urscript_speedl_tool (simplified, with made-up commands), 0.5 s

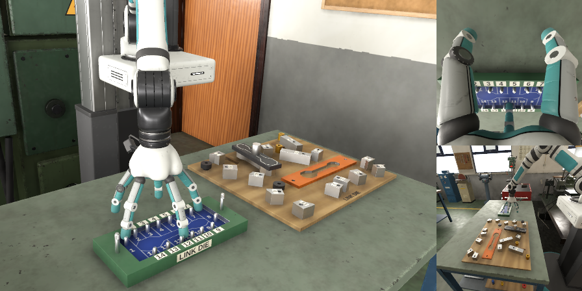R -100 428 699, 3 100 -4, 98 -4 -21, 158, tips 0 -90 147, 85 -28 147, 53 72 147, -53 73 147, -85 -29 147. Base. Camera 457, 2 36 93, 100 -6 0

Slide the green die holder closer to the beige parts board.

speedl(in_tool([0.102, -0.080, -0.005, 0.00, 0.00, 0.00]), a=5)
rq_move(0)
set_thumb([0.000, 0.000, 0.000])
set_index([0.000, 0.000, 0.000])
set_middle([0.002, 0.001, -0.001])
set_ring([0.000, 0.000, 0.000])
set_little([0.000, 0.000, 0.000])
set_base([0.000, 0.000, 0.000])
